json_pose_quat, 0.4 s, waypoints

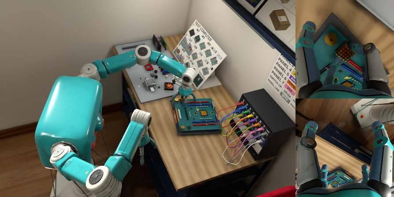R 366 -177 241, 0 0 -100, -24 97 -1, 126, tips 0 -73 123, 72 0 123, 0 72 123, -72 0 123. L 607 321 47, -1 2 -100, -15 99 2, 22, tips 0 20 123, 75 0 122, 0 -15 120, -75 0 122. Base. Camera 381 -867 1326, 0 68 -73, 100 5 5
{"right": {"position": [0.366, -0.177, 0.241], "rotation": [0.001, -0.119, 0.993, -0.002], "gripper": 0.126, "thumb": [0.000, -0.073, 0.123], "index": [0.072, 0.000, 0.123], "middle": [0.000, 0.072, 0.123], "ring": [-0.072, 0.000, 0.123]}, "left": {"position": [0.607, 0.321, 0.047], "rotation": [0.002, 0.077, -0.997, -0.009], "gripper": 0.022, "thumb": [0.000, 0.020, 0.123], "index": [0.075, 0.000, 0.122], "middle": [0.000, -0.015, 0.120], "ring": [-0.075, 0.000, 0.122]}, "base": [0.000, 0.000, 0.000]}

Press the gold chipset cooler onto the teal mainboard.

{"right": {"position": [0.367, -0.177, 0.242]}, "left": {"position": [0.607, 0.322, 0.049], "rotation": [0.007, 0.077, -0.997, -0.009], "gripper": 0.007, "thumb": [0.000, 0.003, 0.114], "middle": [0.000, 0.004, 0.111]}}
